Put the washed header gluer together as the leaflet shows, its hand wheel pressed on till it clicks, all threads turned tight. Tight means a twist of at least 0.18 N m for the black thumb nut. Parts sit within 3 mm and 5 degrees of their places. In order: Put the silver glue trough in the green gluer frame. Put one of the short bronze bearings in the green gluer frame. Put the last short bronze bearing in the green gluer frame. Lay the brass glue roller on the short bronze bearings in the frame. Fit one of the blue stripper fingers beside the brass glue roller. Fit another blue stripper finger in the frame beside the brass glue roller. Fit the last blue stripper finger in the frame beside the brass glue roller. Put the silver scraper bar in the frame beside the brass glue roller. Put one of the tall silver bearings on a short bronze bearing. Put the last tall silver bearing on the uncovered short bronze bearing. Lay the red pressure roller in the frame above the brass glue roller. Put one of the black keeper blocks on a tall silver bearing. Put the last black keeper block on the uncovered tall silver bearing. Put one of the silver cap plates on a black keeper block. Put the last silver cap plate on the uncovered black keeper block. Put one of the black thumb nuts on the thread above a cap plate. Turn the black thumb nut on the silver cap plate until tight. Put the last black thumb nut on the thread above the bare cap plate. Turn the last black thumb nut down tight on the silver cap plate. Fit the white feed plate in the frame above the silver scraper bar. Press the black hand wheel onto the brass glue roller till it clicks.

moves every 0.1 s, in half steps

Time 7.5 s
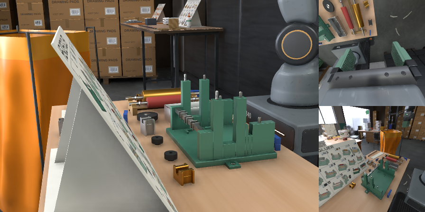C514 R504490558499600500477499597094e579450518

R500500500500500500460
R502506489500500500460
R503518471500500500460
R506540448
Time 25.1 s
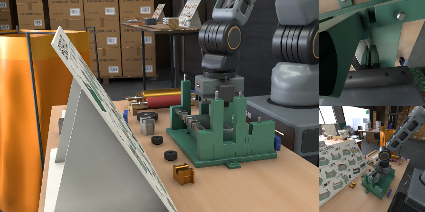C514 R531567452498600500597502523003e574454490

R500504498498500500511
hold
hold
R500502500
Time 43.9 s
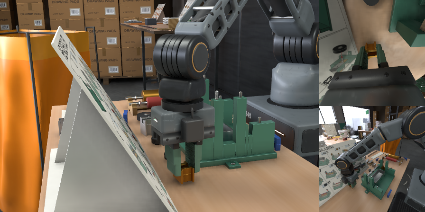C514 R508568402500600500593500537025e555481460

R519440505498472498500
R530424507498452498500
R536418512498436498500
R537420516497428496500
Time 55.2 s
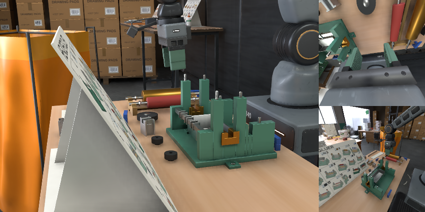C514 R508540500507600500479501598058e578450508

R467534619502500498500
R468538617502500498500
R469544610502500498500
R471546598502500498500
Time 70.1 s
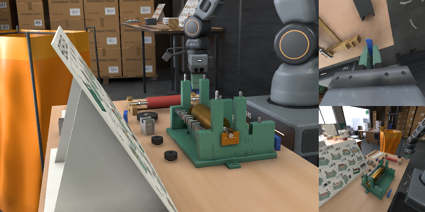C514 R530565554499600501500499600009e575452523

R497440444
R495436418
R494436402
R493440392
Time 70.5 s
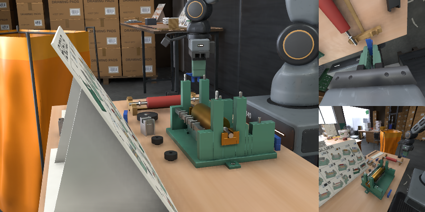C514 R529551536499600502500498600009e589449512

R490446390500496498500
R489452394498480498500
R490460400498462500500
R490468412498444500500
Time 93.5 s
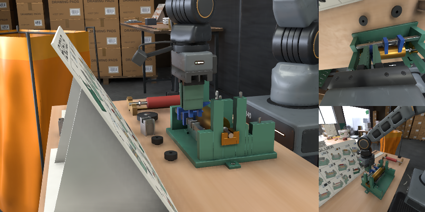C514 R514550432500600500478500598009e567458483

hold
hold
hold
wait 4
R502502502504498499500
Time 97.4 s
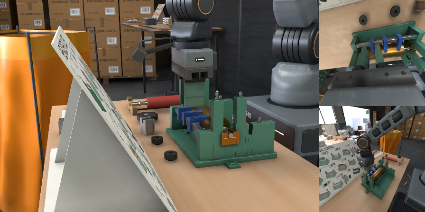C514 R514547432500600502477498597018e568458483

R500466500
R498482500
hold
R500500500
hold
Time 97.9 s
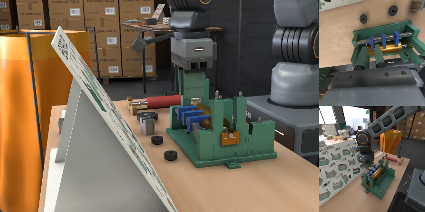C514 R514543432500600502477498597018e569457484

hold
R500490500e500490500
R500474500e500474500
R500462500e500460500
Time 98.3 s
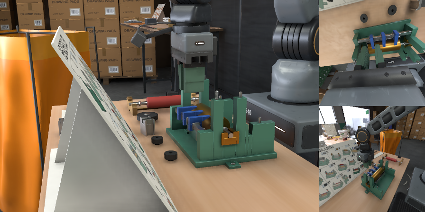C514 R514540432500600502477498597018e569455484

R500462500e500460500
R500472500e500470500
Re500486500
hold
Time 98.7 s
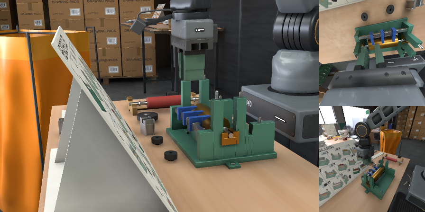C514 R514535432500600502477498597018e569448484

hold
hold
hold
B495500500
B482500500
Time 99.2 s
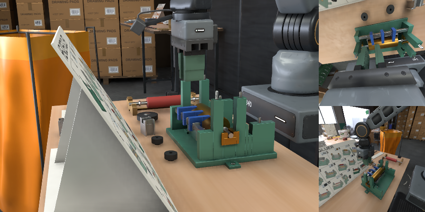C514 R514535432500600502477498597018e570449484

B466500500
B454500500
R502498502 B450500500
B454500500
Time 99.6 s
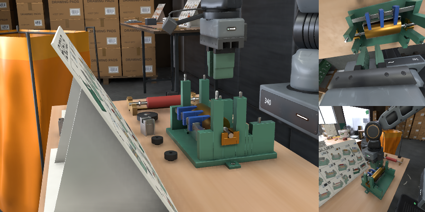C514 R532535436500600502477498597018e586449488

B465500500
B482500500
B495500494
B500500482
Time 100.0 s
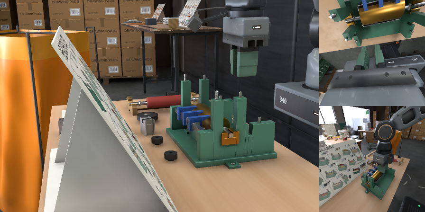C514 R541535439500600502477498597018e595449491

B500500466
R500498502 B500500451
R498500502 B500500439
B500500431
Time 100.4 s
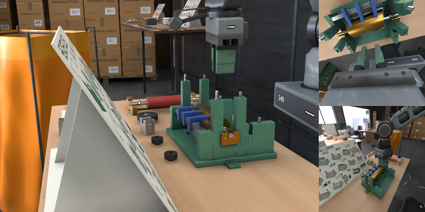C514 R531535452500600502490498599018e592449496

R500500502 B500500428
B500500426
B501500430
B501500436
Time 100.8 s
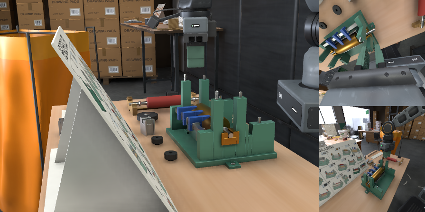C514 R519535476501600502511498599018e588449506

B500500446
B499500459
B500500475
R500500498 B501500492
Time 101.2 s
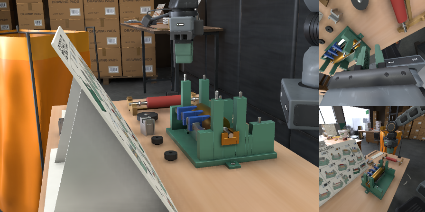C514 R515535491501600502524498597018e587449512

R499500496 B508500511
B520501530
B532501548
R498502498 B540502558
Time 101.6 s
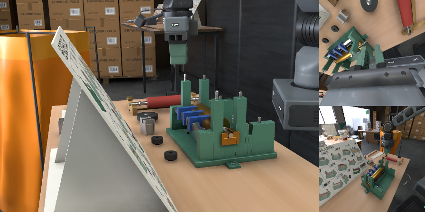C514 R510535484501600502516498599018e580449510

B544503564
B544503564
B539502554
B531501541
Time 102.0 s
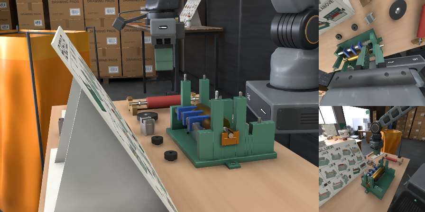C514 R500535464501600502498498600018e565449503

B518501524
R500498502
R501498504
hold
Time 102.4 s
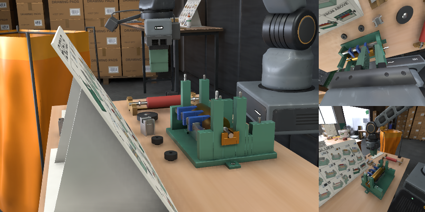C514 R498535459500600502494498600018e561449501

hold
hold
hold
R484498513500508500506
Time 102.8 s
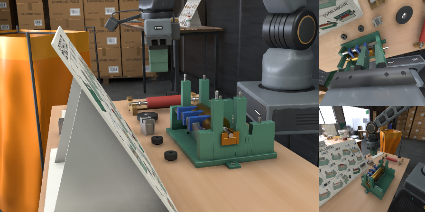C514 R498535460500600502495498600018e561449501

R462498528500516500500
R439508546500528500500
R422520557500540500500
R413530565498552500500
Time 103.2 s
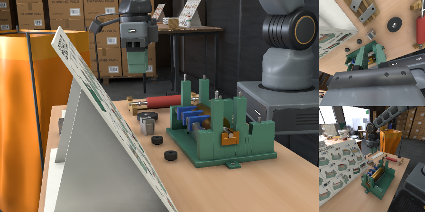C514 R484537470501600502518498598024e554452502

R410536569498558502500
R408540572500564502500
R406542570500568502500
R406542568500568502500
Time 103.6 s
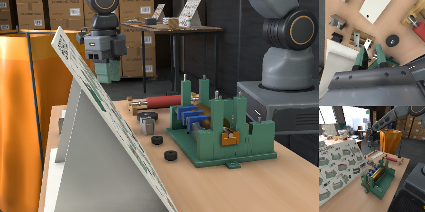C514 R464546484501600500561499579024e540461505

R408544568500568502500
R408548568498566502500
R410550567498562502500
R415550564500554502500
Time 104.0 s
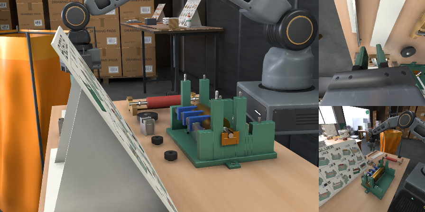C514 R445555499501600499590499543024e526477510

R424548557500544502500
R442544542500532502500
R462536528500522502500
R482520513
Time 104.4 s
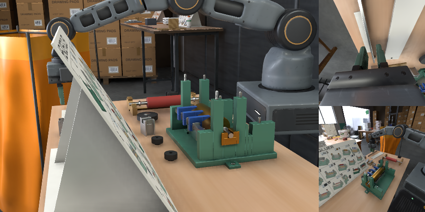C514 R434564507500600499597500523024e517495514

hold
hold
hold
hold
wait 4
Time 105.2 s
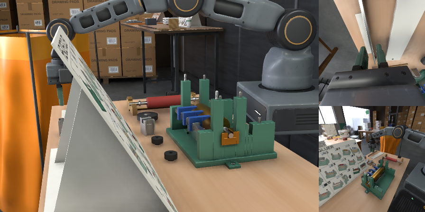C514 R434564507500600499597500523024e516496515

R498500500
hold
hold
hold
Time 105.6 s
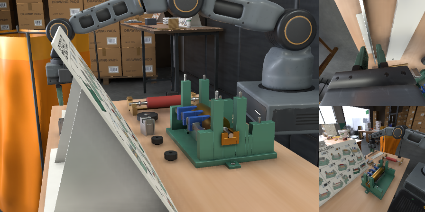C514 R434564507500600499597500523024e516496515

R498512500502502500500
R498524502
R498532502
R498532502
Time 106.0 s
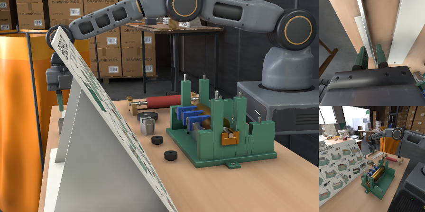C514 R434569507500600500597500522024e516499514

R498528500
R500520500
hold
hold
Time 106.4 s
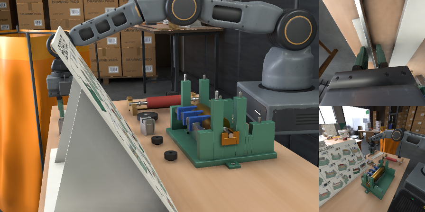C514 R433573507500600500597500522024e515501514

hold
R500500500500500502476
hold
hold
hold
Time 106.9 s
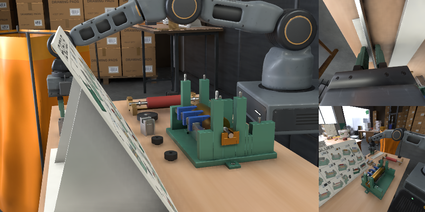C514 R433573507499600500597501522016e515501514

hold
hold
hold
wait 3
R502480498
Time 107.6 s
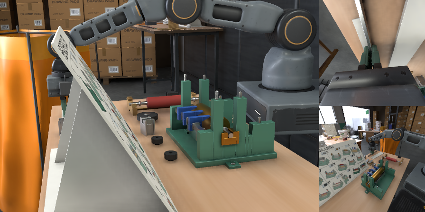C514 R433573507499600500597501522006e515501514

R505456495
R527434481
R551428467
R575426453
